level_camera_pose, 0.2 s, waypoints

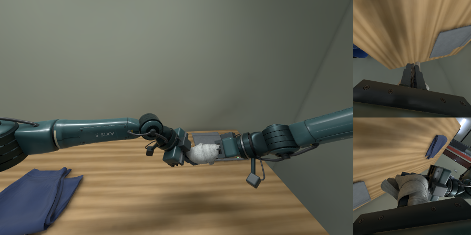R 83 307 327, -76 54 35, -64 -54 -55, 3. L 61 351 347, 64 75 14, 19 -34 92, 8. Base. Head -5 28. Camera 1350, 0 46 89, 100 0 0
R521577332424554535436446445003 L515588337564575514519466592008 B500500500 E500500

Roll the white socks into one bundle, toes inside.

R521577332424554535436446445001 L515588337564575514519466592018
